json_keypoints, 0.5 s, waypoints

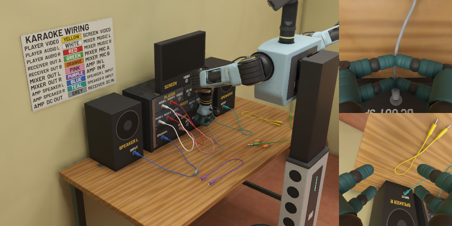R 290 -487 191, 26 15 -95, -50 87 0, 57, tips 19 -37 119, 19 37 119, -19 37 119, -19 -37 119. L 479 -19 39, 5 -1 -100, 3 100 -1, 0, tips 19 5 109, 19 -7 109, -19 -7 108, -19 7 108. Base. Camera -711 1559 1015, 61 -67 -41, -74 -67 -1
{"right": {"points": [258.9, -505.4, 305.7, 309.7, -520.2, 191.4, 271.2, -453.6, 191.5], "thumb": [18.6, -36.5, 119.2], "index": [18.6, 36.6, 118.8], "middle": [-18.6, 36.7, 119.3], "ring": [-18.6, -36.8, 118.9]}, "left": {"points": [472.6, -18.1, 159.3, 479.2, -8.9, 39.4, 478.6, -28.9, 39.5], "thumb": [18.6, 5.4, 109.4], "index": [18.6, -6.7, 108.8], "middle": [-18.6, -7.2, 107.9], "ring": [-18.6, 6.8, 108.2]}, "base": [0.0, 0.0, 0.000]}

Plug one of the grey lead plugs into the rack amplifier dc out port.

{"right": {"points": [258.9, -505.4, 305.8, 309.7, -520.1, 191.4, 271.1, -453.4, 191.6], "thumb": [18.6, -36.7, 119.3], "index": [18.6, 36.4, 118.5], "ring": [-18.6, -37.0, 118.9]}, "left": {"points": [488.2, -17.2, 161.4, 495.0, -8.0, 41.5, 494.4, -28.0, 41.6], "thumb": [18.6, -7.3, 98.4], "index": [18.6, 11.0, 92.7], "middle": [-18.6, 8.2, 93.9], "ring": [-18.6, -8.6, 93.4]}, "base": [0.0, 0.1, 0.000]}
